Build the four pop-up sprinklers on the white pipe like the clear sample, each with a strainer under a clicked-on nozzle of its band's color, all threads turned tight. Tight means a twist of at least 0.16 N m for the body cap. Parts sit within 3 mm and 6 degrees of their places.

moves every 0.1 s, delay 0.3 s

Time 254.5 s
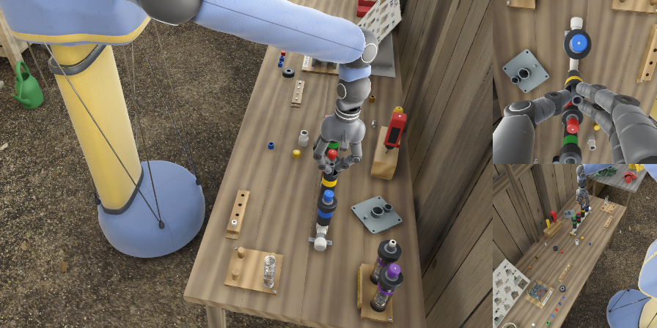C544 R559706460496600504402496520009t500483676i515512678m485517678e464573438

R469503457499500500500e471511481
R469510458e471520481
R470512458
R470513458499500500500
R470514459
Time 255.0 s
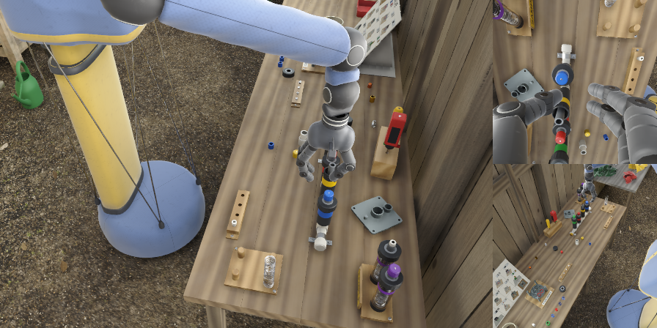C544 R545701440497600503402496520040t500468676i515531678m485531678e446573427

R469515459498500500500
R469516459
R470516459e475519489
R471516459499500499500e477518491
R474513465
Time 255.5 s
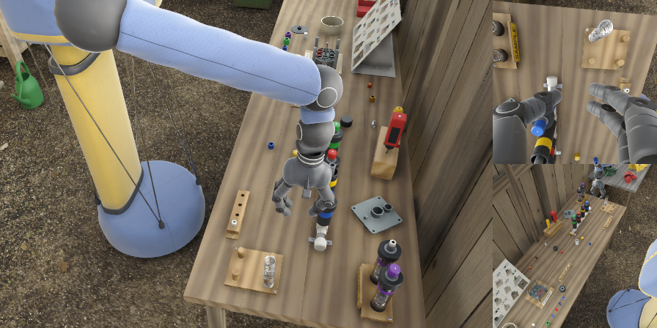C544 R529710417497600502402496519041t500468676i515531678m485531678e430578419

R478508472
R485503480
R489500487
R495498495499500500500
R498498499
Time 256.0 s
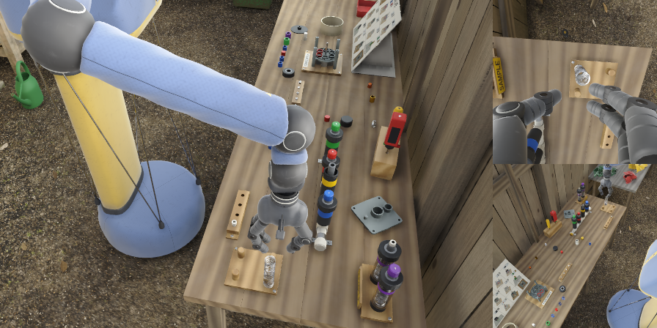C544 R515717398497600502402497519041t500468676i515531678m485531678e419584416

R499498501
hold
hold
hold
R499497502
hold
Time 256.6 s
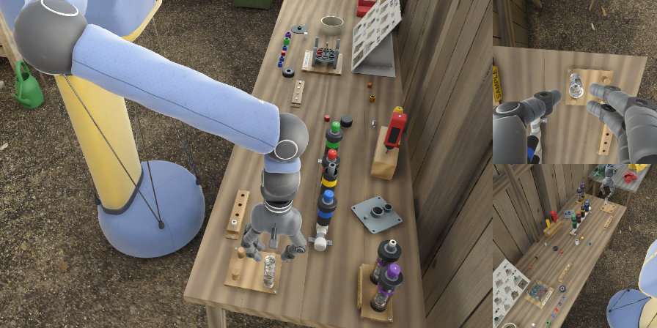C544 R514718395497600501402497519041t500468676i515531678m485531678e418584415

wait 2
R499505501t500504500i500496500m500496500
R499512501
R499514501t500504500i500496500m500496500
R499512502t500504500i500496500m500496500
R499509502t500504500i500496500m500496500
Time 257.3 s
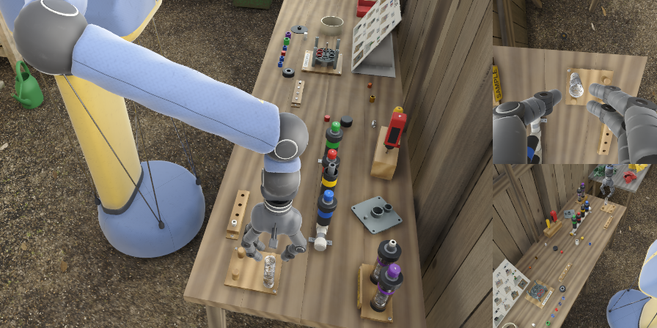C544 R514719395497600501402497519038t500469676i515530678m485529678e419585415

R499506501t500504500i500496500m500496500
R499502501t500504500i500496500m500496500
Rt500504500i500496500m500496500
Rt500504500i500496500m500496500
Rt500499500i500496500m500496500
